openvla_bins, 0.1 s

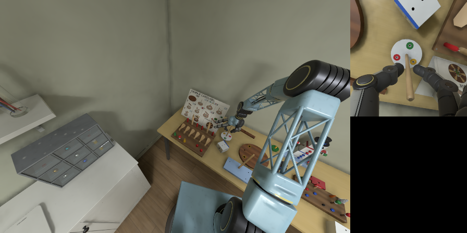R 479 121 1027, -5 65 76, -92 -33 22, 18, tips 0 -22 176, 30 125 157, 0 19 178, -30 125 157. Base. Camera 1759, 0 -68 -73

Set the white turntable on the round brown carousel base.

128 128 128 128 128 128 15 128 129 128 128 128 128 128 127 128 128 128 128 128 128 128
